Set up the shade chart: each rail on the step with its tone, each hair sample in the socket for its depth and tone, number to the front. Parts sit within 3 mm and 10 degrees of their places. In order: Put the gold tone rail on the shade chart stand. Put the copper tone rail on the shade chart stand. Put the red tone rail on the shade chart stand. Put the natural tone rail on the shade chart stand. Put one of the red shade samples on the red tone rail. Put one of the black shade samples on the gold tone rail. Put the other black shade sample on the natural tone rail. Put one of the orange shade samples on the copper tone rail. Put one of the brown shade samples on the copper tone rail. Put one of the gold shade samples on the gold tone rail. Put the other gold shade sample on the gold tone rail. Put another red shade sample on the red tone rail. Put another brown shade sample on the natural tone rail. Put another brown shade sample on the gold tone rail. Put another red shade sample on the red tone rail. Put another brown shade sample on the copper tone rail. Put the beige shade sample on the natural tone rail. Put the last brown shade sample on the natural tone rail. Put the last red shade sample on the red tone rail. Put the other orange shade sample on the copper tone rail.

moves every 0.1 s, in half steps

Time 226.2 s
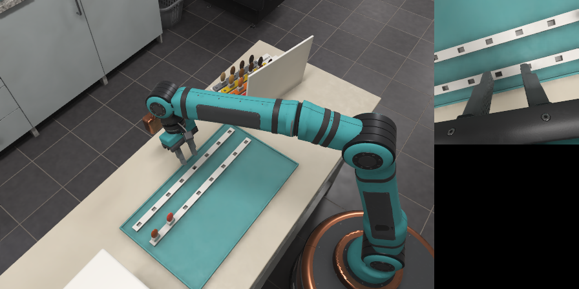C554 R479741412526594478435500424038

R464514386500496500500
R464514386
R464514386498496502500
R464514388
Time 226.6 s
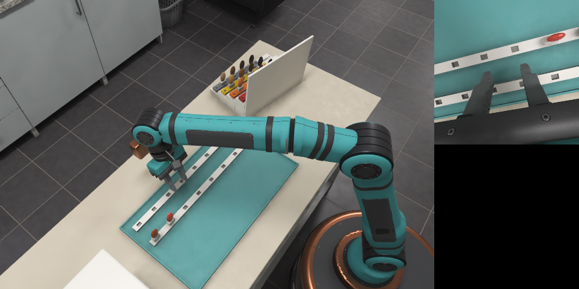C554 R472744390526594479437500423038

R465512394498496500500
R468512401
R475508423500498500500
R484504446
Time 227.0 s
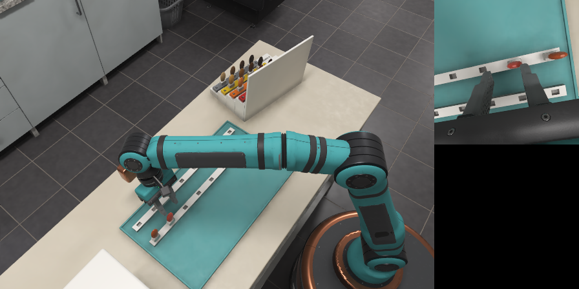C554 R466747373527594479438501422038

R494500471
hold
hold
hold
hold
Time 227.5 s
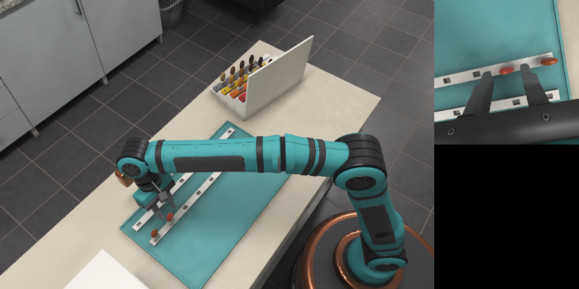C554 R466747370527594479438500422038

hold
R504498501
R505498503
hold
hold
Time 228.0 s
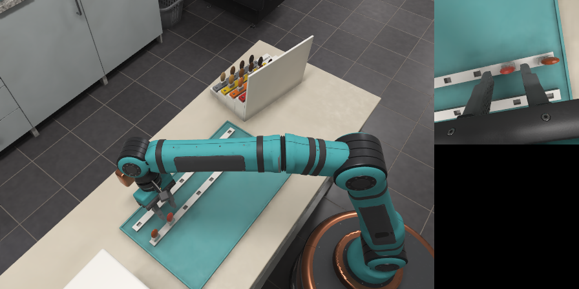C554 R466747371527594479438500422038

hold
R506520497
R508544497500498500500
R508564497
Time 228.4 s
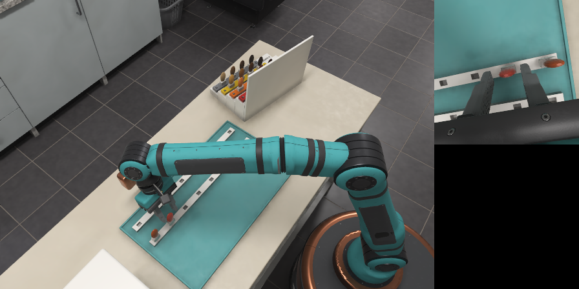C554 R466751370527594479438500421038

R504564499
R504554499
R504538499
R502520500
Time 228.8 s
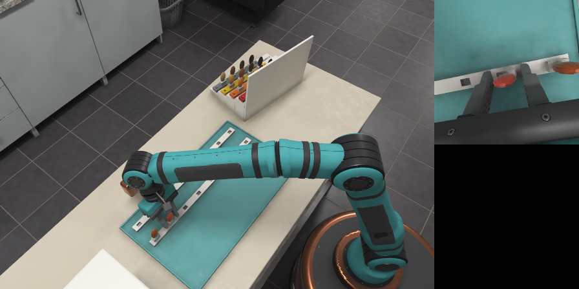C554 R467763370527594479438500421038

hold
hold
R504496501500500502481
hold
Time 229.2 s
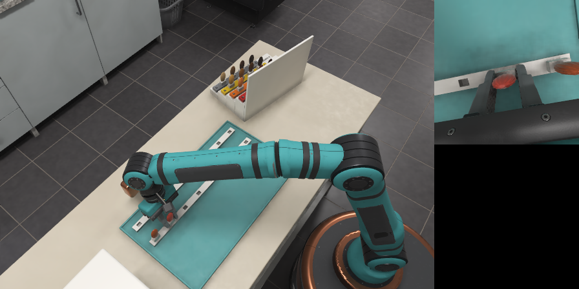C554 R467763370527594479438500421025

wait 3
R502496500500500500492
hold
hold
R502484500
R502470500
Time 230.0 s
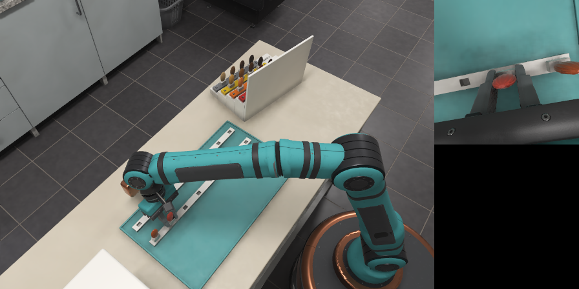C554 R467762370527594479438500421025

R505464503
R508466511
R517470534
R528472559
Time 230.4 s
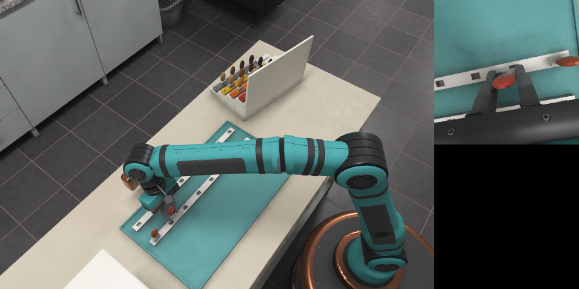C554 R468756374527594479438500421025

R542472585
R548470602
R551468610
R552468612
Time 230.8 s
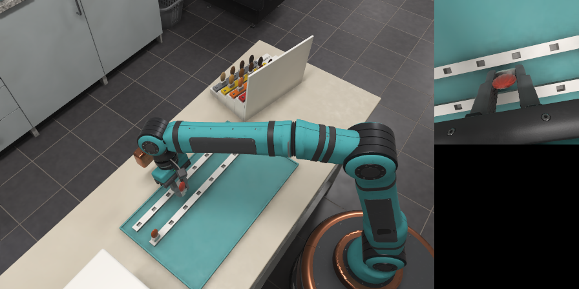C554 R477751393526594479438499421025

R552468612500502500500
R552468614
R552468614
R550468614502500498500
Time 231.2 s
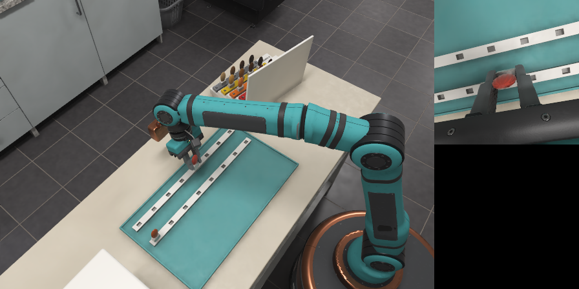C554 R486746415526594478437499422025

R550468612
R550468612502502500500
R552468612
R554468612502504500500
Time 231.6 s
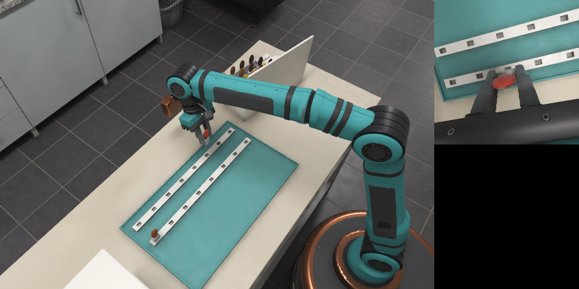C554 R494740436526594478436500423025

R554468612500504500500
R556470611500506500500
R558472611500508500500
R559472609502510500500
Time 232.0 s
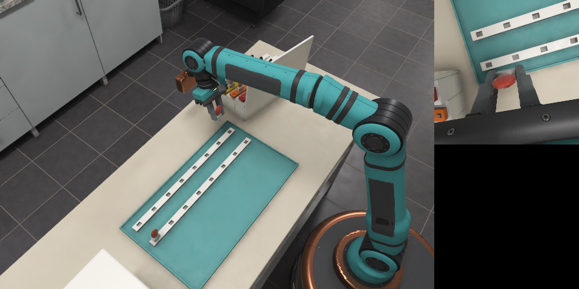C554 R503736454525594477433499425025

R563476606502512500500
R567480606502512498500
R575488603500512498500
R578498598500512500500
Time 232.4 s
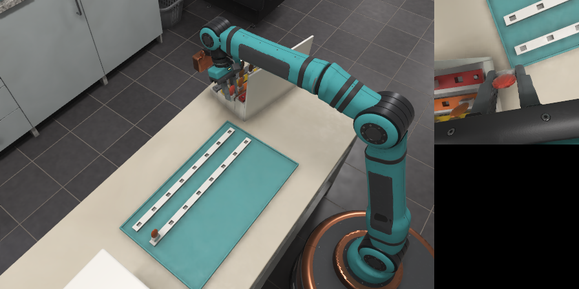C554 R515732474524594475428500431025

R580510586
R577518574502506500500
R564520554
R546516538
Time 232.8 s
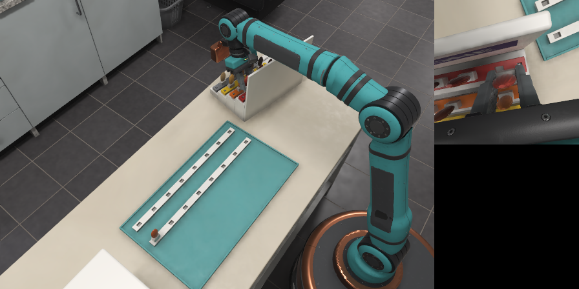C554 R529736490522594474424500435025

R525508517
R511502507
hold
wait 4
R499498496
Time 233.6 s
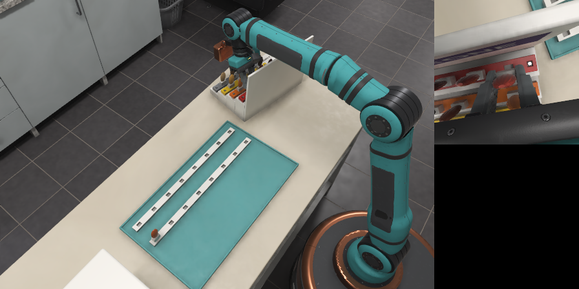C554 R532737492522594474424500434025

hold
hold
hold
R502498498
R505498495
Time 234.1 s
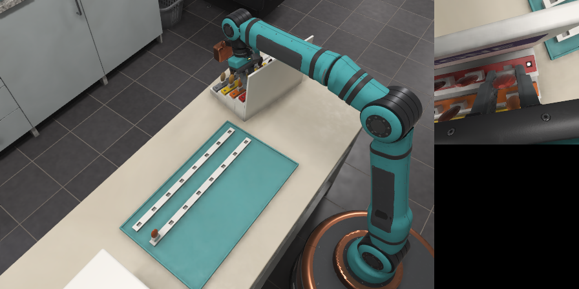C554 R531737491522594474424500434025

R507500491
R507504493
R503508495
R502510498
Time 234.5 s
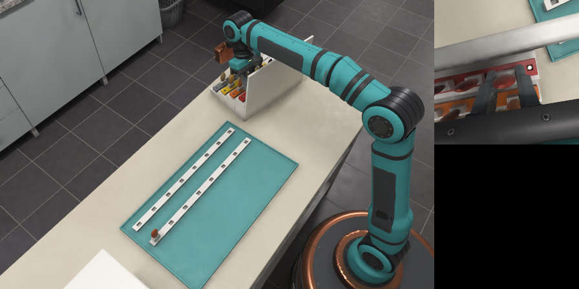C554 R532738490522594474424500434025

R502510498
R502510498
R502510498
R502512500
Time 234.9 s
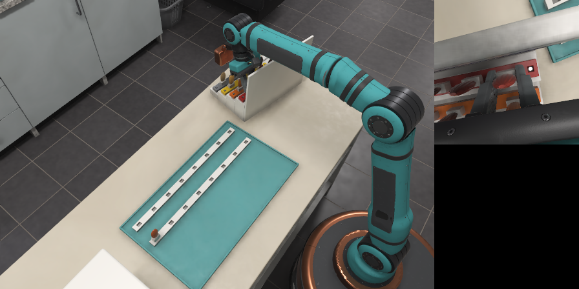C554 R532741490522594474424500434025

R502512500
R502508500
R502504498
hold
